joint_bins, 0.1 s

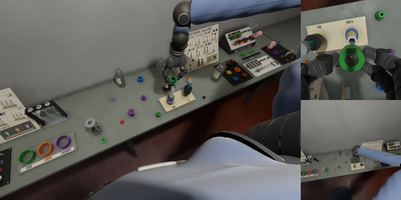R joints 101 58 -116 120 -74 -2 68, 612 -365 244, -4 0 -100, 14 99 -1, 36, tips 0 -30 177, 15 29 178, -15 28 178. Torso joints 910. Base. Head -21 57. Camera 123 -33 892, 51 -19 -84, -36 -93 0

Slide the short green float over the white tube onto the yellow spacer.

126 128 128 129 129 126 129 35 128 128 128 128 128 128 128 128 128 128 128 128 128 128 128
